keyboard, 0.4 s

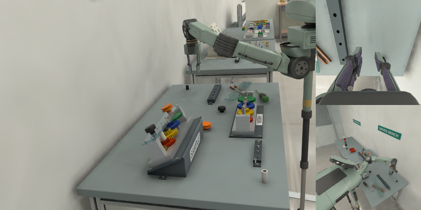R 160 426 1817, 1 100 -1, -95 1 31, 31. Base. Camera 568, -4 32 95, 99 11 0

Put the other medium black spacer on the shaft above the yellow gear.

> a28 f36 w68
